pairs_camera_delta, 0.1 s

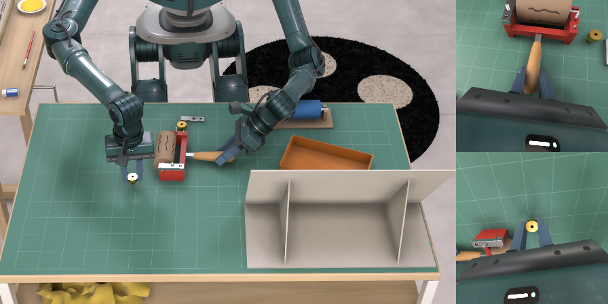R -230 57 1830, -2 72 69, -99 9 -13, 23. L -18 11 1909, -70 59 40, 2 -55 84, 25. Base. Camera 1344, 2 -72 -69

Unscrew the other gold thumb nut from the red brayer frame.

R: position x=+0 y=+7 z=+6 rotation rx=+0.0 ry=+0.1 rz=+0.1 grip=-23 | L: position x=+0 y=+1 z=+1 rotation rx=+0.1 ry=+0.5 rz=+0.1 grip=-25 | base forward=+0 left=+0 turn_left=+0.0
